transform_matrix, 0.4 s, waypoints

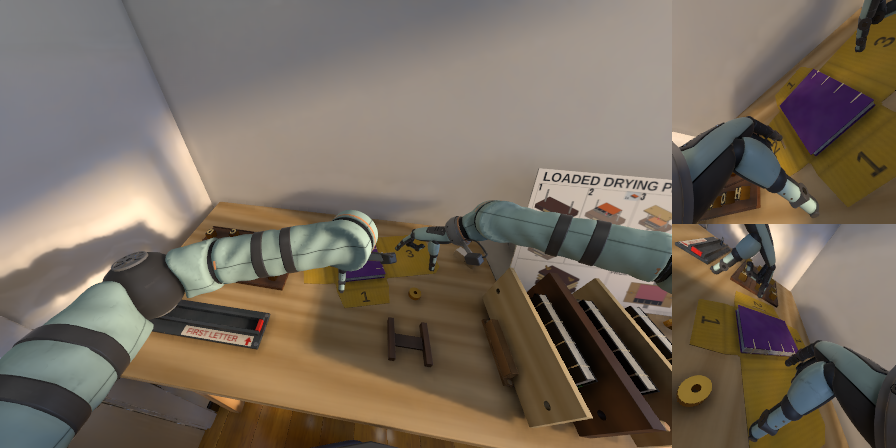R 511 -273 869, -3 14 -99, 72 69 7, 57, tips 12 -9 104, 13 85 105, 5 36 62. L 482 -68 881, -13 4 -99, -99 -9 12, 59, tips 13 9 104, 13 -88 104, 5 -37 62. Base. Head -8 32. Camera 182 -15 1316, 72 -12 -68, -14 -99 2
right matrix: -0.696 0.717 -0.032 0.511 0.708 0.693 0.135 -0.273 0.119 0.071 -0.990 0.869; gripper: 0.057; thumb: 0.012 -0.009 0.104; index: 0.013 0.085 0.105; middle: 0.005 0.036 0.062
left matrix: 0.082 -0.989 -0.125 0.482 -0.995 -0.088 0.042 -0.068 -0.053 0.121 -0.991 0.881; gripper: 0.059; thumb: 0.013 0.009 0.104; index: 0.013 -0.088 0.104; middle: 0.005 -0.037 0.062
base: 0.000 0.000 0.000
head: -0.140 0.559

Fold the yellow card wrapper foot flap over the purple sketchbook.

right matrix: -0.603 0.794 -0.076 0.549 0.785 0.608 0.120 -0.223 0.141 0.013 -0.990 0.868; gripper: 0.031; thumb: 0.012 0.010 0.091; index: 0.013 0.069 0.092; middle: 0.005 0.037 0.062
left matrix: -0.031 -0.998 -0.061 0.472 -0.999 0.029 0.030 -0.078 -0.028 0.062 -0.998 0.875; gripper: 0.024; thumb: 0.013 -0.005 0.095; index: 0.013 -0.067 0.091; middle: 0.005 -0.036 0.062
head: -0.138 0.558
